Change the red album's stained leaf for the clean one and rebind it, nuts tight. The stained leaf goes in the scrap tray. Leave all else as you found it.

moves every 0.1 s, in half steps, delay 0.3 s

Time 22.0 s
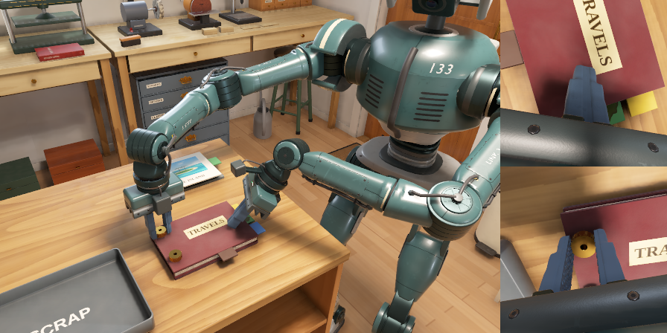C533 R453647406499600500568500574023e484593474 L492649413443582494490500600000e589610381

R502502500502378498500
R502502500502378498500
R502502500502380498500
R502502500502388498500
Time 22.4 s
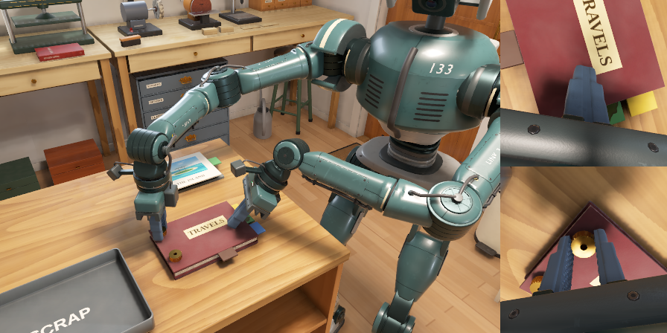C533 R453647406499600499485501599023e484592475 L492649413443582494490500600000e589610381

R502502502502428500500
R502502502502472500500
hold
hold
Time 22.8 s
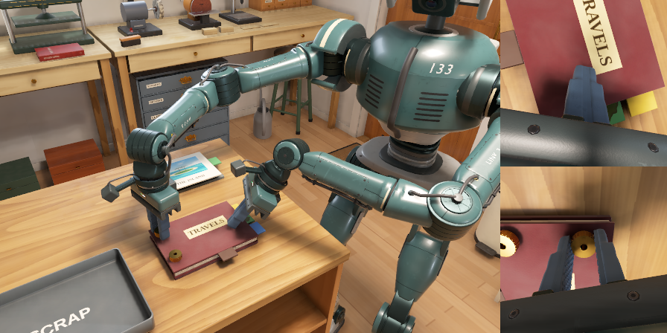C533 R453647406500600499423500563023e484591475 L492649413443582494490500600000e589610381

R502502502502548500510
R502502502502598500500e503512496
R500502500502622500500
R498502500500622500500
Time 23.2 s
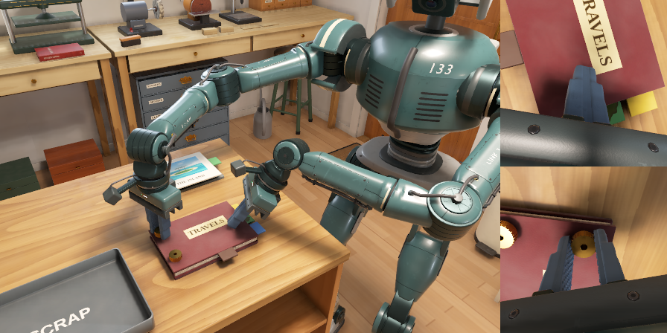C533 R454647406500600499429500570027e484591475 L492649413443582494490500600000e589610381

R498500500500622502500
R498500500500622502500
R500500498500622500500
R500502500498620500500
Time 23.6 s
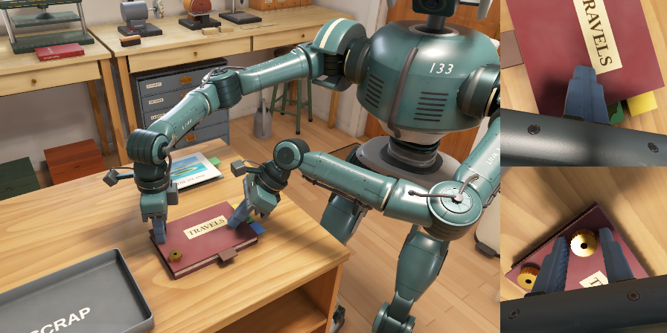C533 R454647406500600500509500600033e484593474 L492649413443582494490500600000e589610381

R498502500500620500500
R498500500500622502500
R500500500500622502500
R498502500500622500500
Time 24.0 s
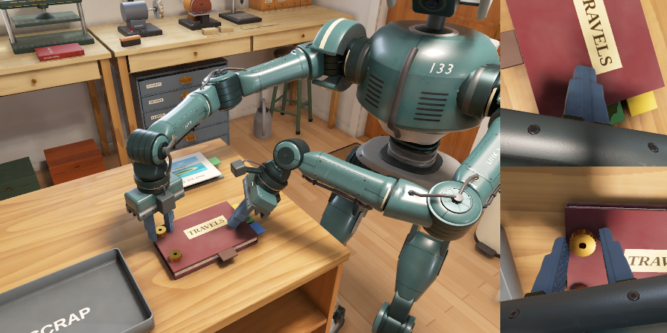C533 R454647406500600500582500557033e485594474 L492649413443582494490500600000e589610381

R498502500498622500500
R500500500500622502500
R500500500500620502500
R500500498500620500500
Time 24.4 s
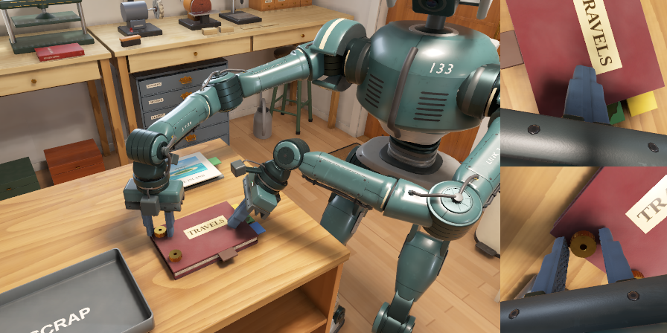C533 R454647406500600500596500471033e485595474 L492649413443582494490500600000e589610381

R500502500500622500500
R498502500500622500500
R500500500500620502500
R500502500500620502500
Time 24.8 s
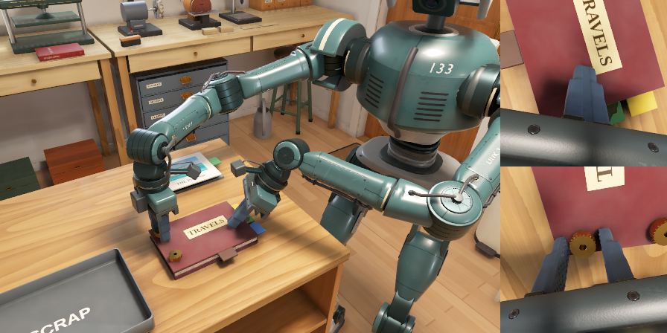C533 R454647406500600500539500408033e485596474 L492649413443582494490500600000e589610381

R500502498498622500500
R500500498498622500500
R500500500500622500500
R500502500500622500500e505516495
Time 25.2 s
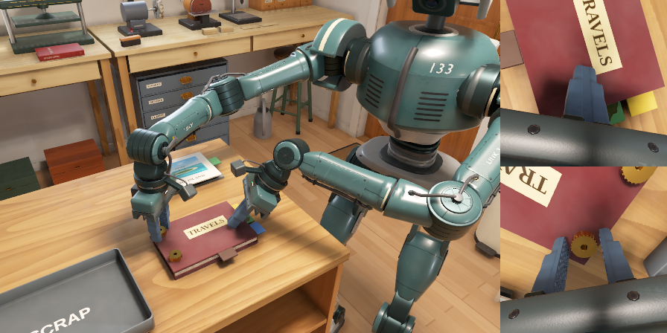C533 R454647406500600500454500411033e486598474 L492649413443582494490500600000e589610381

R498502500500620500500
R498502500500604500480
R498500500500524500500
R500502500502436500500
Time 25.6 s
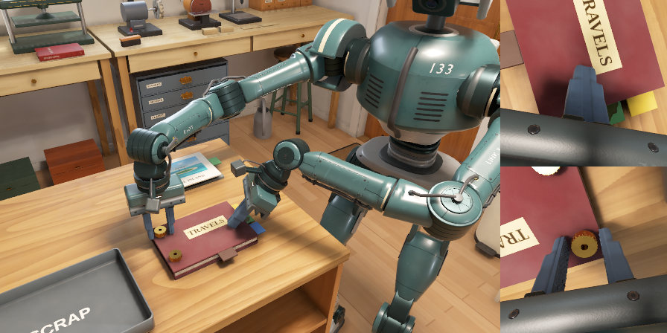C533 R454647406500600500402500479033e487600473 L492649413443582494490500600000e589610381

R500500500502388500500
R500500500500378498500
R500500500500378498500
R500500500502380498500
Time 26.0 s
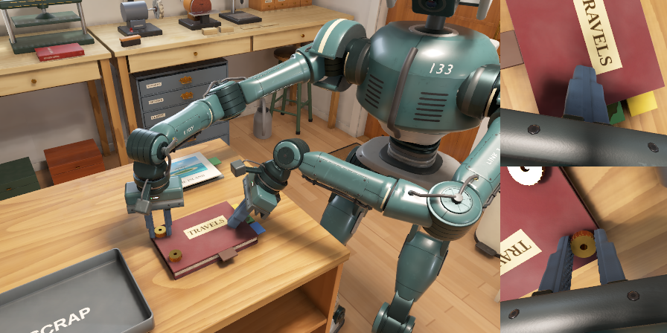C533 R454647406500600500409500458024e486600473 L492649413443582494490500600000e589610381

R500500500502378500500
R500500500500378500500
R500500500502380500500
R500500500502378500500
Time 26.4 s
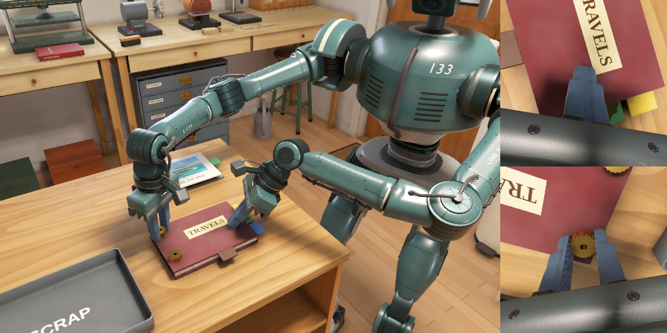C533 R454647406500600500476500403024e486598474 L492649413443582494490500600000e589610381

R500500500502378498500
R500500500502380498500
R500500500500380500500
R500500500500378500500
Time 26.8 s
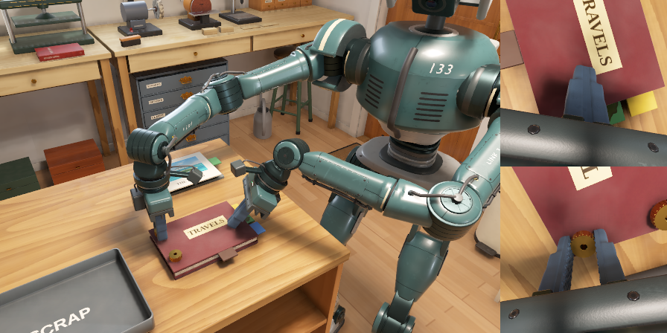C533 R454647406500600500560500420024e485596474 L492649413443582494490500600000e589610381

R500500500500378498500
R500500500502378498500
R500500500502378500500
R500500500500380498500
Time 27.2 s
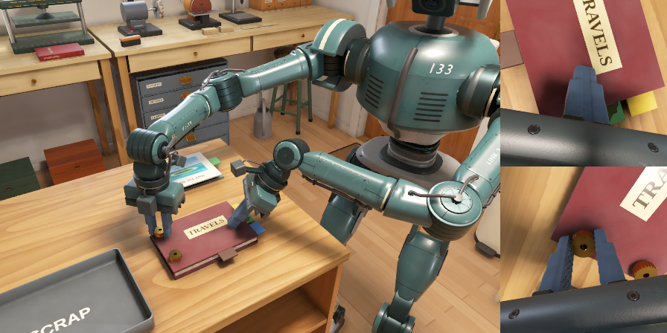C533 R454647406500600500600500495024e485594474 L492649413443582494490500600000e589610381

R500500500500380498500
R500500500502380498500
R500500500502378500500
R500502500502378500500
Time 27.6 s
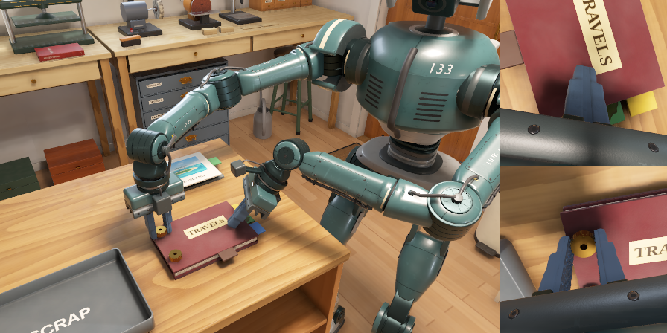C533 R454647406500600500568500574024e484593475 L492649413443582494490500600000e589610381

R500502500502378498500
R500500500502378498500
R500500500502378500500
R500500500500386500500
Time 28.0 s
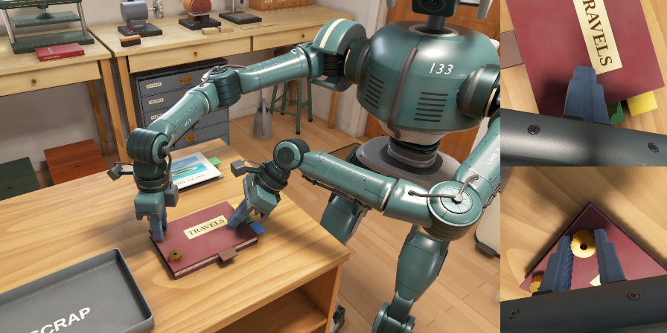C533 R454647406500600500486500599024e484592475 L492649413443582494490500600000e589610381

R500502500502428500500
R500502500502472500500
hold
R500502500500500500500
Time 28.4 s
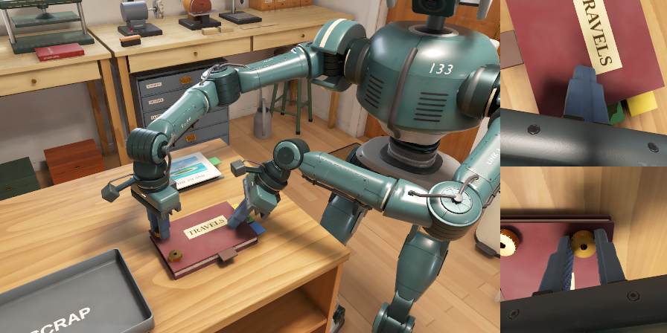C533 R454647406500600500421500562024e484591475 L492649413443582494490500600000e589610381

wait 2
R500502500500550500510
R500502500500598500500
R500500500500620500500e502510500
R500500500500620500500
